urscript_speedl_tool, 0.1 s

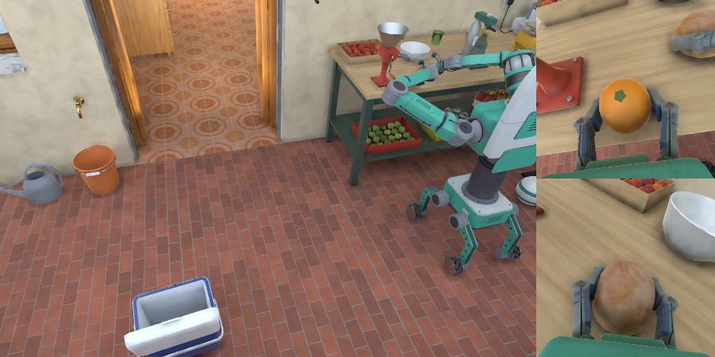R 952 1148 2230, -57 55 62, 74 0 68, 66. L 835 1139 2083, -17 64 75, 97 -1 22, 64. Base. Camera 1969, -1 68 73, 100 1 0

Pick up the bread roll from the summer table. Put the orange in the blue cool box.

speedl(in_tool([0.000, 0.000, 0.000, 0.00, 0.00, 0.00]), a=5) # right
rq_move(112) # right
speedl(in_tool([0.000, 0.000, 0.000, 0.00, 0.00, 0.00]), a=5) # left
rq_move(128) # left
set_base([0.000, 0.000, 0.00])
